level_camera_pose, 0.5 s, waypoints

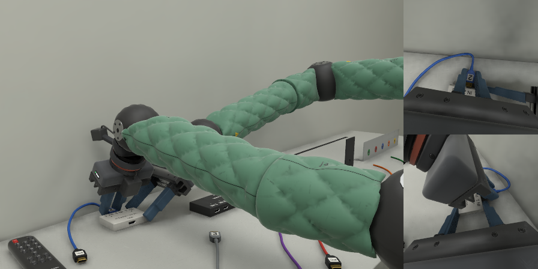R -123 305 855, -60 60 -53, -66 0 75, 54. L -187 305 868, -35 85 39, 75 0 66, 19. Camera 323, 0 17 98, 100 0 0
R469576464440560447434500575054 L453576467465585539575500566019

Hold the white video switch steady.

R469577464440560447434500575041 L454576466465585539575500566000
